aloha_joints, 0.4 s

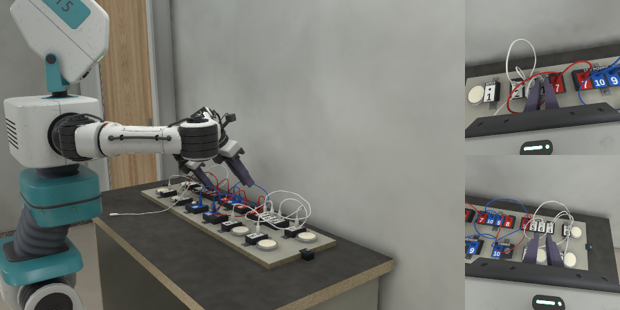R joints 92 55 -90 116 59 -75 65, 554 -234 180, 58 -1 -82, 0 -100 2, 18. L joints 61 29 -69 89 34 -74 57, 643 146 63, 61 1 -79, 0 -100 -1, 10. Torso joints 356. Base. Camera -234 -1322 554, 55 81 -21, 82 -56 -3
[1.060, 0.512, -1.201, 1.561, 0.586, -1.287, 1.001, 0.08, 1.599, 0.962, -1.568, 2.032, 1.037, -1.316, 1.136, 0.14, 0.356, 0.000, 0.000, 0.000]

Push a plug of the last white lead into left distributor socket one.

[1.033, 0.506, -1.212, 1.536, 0.577, -1.261, 1.001, 0.00, 1.598, 0.958, -1.569, 2.024, 1.039, -1.314, 1.133, 0.14, 0.356, 0.000, 0.000, 0.000]
